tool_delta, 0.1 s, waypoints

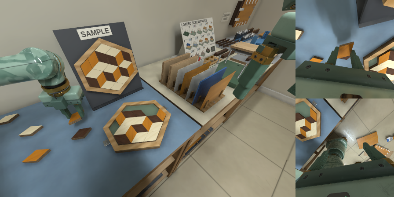R 239 139 173, 0 100 0, 100 0 7, 110. L -285 349 284, -2 100 -1, 99 2 17, 37. Base. Camera 419, 0 68 73, 100 0 0

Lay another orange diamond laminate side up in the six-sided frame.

R499500500 L482552499499499480463 B500500500
